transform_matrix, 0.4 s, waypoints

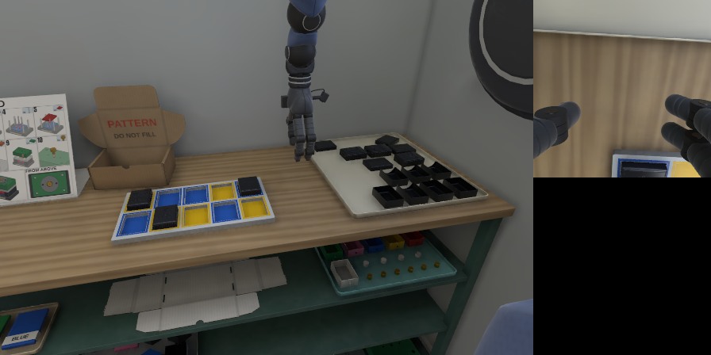R 51 -900 109, 0 0 -100, 5 100 0, 82, tips 0 -53 177, 15 52 178, -15 52 178. Base. Camera 337 -80 498, -20 -85 -49, -97 24 -2
matrix: -0.999 0.048 0.003 0.051 0.048 0.999 0.000 -0.900 -0.003 0.001 -1.000 0.109; gripper: 0.082; thumb: 0.000 -0.053 0.177; index: 0.015 0.052 0.178; middle: -0.015 0.052 0.178
base: 0.000 0.000 0.000

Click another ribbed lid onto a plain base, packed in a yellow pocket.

matrix: -0.999 0.050 -0.001 -0.095 0.050 0.999 0.000 -0.935 0.001 0.000 -1.000 0.103; gripper: 0.083; index: 0.015 0.053 0.178; middle: -0.015 0.053 0.178
